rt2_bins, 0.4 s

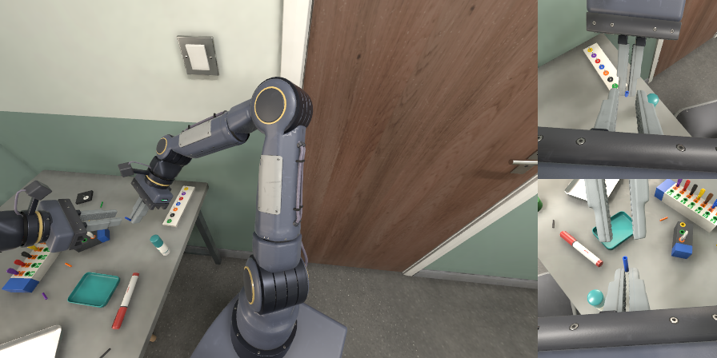R 479 -177 160, 29 68 -67, 95 -30 11, 4. L 486 -139 206, -15 -73 -67, -95 29 -11, 20. Camera 10 -71 659, 31 -60 -74, -89 -46 0

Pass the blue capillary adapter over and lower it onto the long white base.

0 129 130 128 128 128 129 255 127 121 117 125 129 129 223
